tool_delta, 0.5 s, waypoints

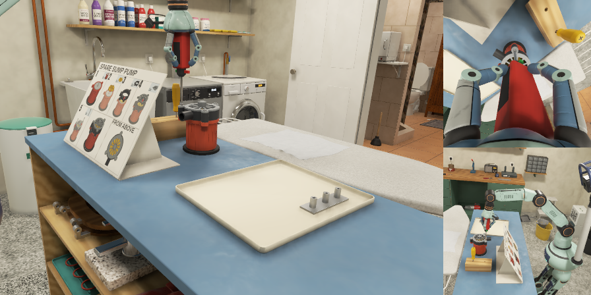R -124 73 1083, 5 100 6, 53 -8 84, 40, tips 0 -25 145, 24 15 145, -27 15 146. Base. Camera 358, 1 31 95, 100 -4 0

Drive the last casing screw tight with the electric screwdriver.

R501500504501500501485t500527485i463480474m539479474 B500500500
